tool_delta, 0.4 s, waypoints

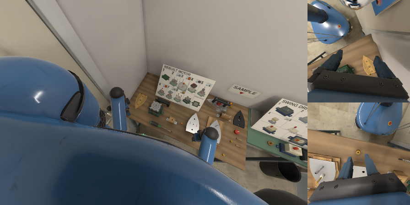R 311 828 118, 0 100 0, -100 0 3, 37. L -208 746 327, 0 100 0, -47 0 88, 94. Base. Camera 903, 0 89 46, 100 0 0

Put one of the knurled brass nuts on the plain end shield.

R501498560501501500500 L500500500 B500500500
